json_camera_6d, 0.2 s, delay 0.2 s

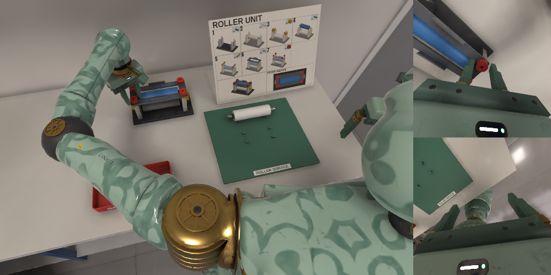R 424 -3 612, -1 53 85, 99 14 -8, 110. L -249 -135 791, -1 52 85, -74 57 -36, 35. Base. Camera 1584, 0 -53 -85
{"right": {"position": [0.424, -0.003, 0.612], "rotation": [0.159, -0.837, 0.524, 0.987, 0.140, -0.077], "gripper": 0.110}, "left": {"position": [-0.249, -0.135, 0.791], "rotation": [0.673, 0.632, -0.385, -0.740, 0.570, -0.357], "gripper": 0.035}, "base": [0.000, 0.000, 0.000]}

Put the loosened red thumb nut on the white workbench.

{"right": {"position": [0.424, -0.003, 0.612], "rotation": [0.160, -0.837, 0.524, 0.987, 0.140, -0.077], "gripper": 0.110}, "left": {"position": [-0.248, -0.135, 0.792], "rotation": [-0.193, 0.832, -0.521, -0.981, -0.165, 0.101], "gripper": 0.035}, "base": [0.000, 0.000, 0.000]}
